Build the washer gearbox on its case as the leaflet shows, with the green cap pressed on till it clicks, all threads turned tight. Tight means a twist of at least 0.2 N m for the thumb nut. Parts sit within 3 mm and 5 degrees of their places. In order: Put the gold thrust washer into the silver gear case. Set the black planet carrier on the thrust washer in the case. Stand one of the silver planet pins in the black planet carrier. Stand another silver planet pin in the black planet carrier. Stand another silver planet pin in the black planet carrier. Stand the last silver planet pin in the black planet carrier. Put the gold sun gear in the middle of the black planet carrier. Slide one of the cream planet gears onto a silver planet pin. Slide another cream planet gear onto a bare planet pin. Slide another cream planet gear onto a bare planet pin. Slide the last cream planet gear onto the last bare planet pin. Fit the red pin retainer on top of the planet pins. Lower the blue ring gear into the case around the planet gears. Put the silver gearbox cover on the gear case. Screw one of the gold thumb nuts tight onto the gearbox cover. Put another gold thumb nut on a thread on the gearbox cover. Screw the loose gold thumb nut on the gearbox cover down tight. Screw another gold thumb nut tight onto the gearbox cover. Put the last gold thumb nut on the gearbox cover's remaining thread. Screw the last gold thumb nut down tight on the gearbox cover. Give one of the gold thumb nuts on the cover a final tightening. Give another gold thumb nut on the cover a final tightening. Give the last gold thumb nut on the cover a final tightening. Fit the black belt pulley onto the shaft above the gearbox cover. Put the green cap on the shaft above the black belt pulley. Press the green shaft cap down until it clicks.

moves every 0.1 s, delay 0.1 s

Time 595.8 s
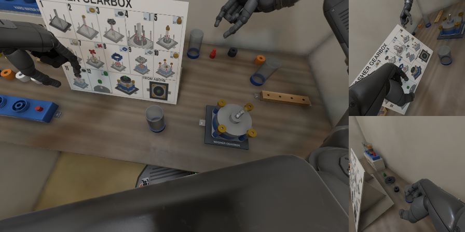C566 R540569361442578475461500592025t515519625i515574625m506544574r490540566l479539559e622562294 L438565305500600501434500425021t515479625i515428626m506457574r490460566l479461560e369556246 E488559

Re506481494
Re504483496
Re503484497
Re503485497
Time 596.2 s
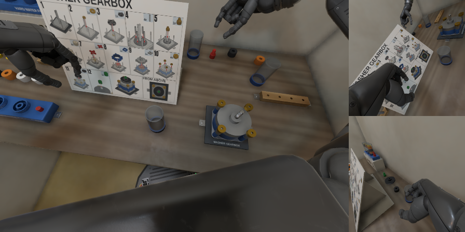C566 R540569361442578475461500592025t515519625i515574625m506544574r490540566l479539559e624555292 L438565306500600501434501425021t515479625i515428626m506457574r490460566l479461560e369556246 E488559

Re502485498
Re502487497
hold
hold
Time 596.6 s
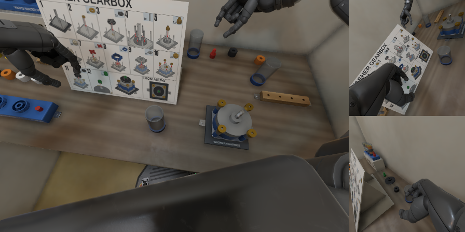C566 R540569361442578475461500592025t515519625i515574625m506544574r490540566l479539559e625549291 L438565306500600501434501425021t515479625i515428626m506457574r490460566l479461560e369556246 E488559

hold
hold
R492500505
R484501511
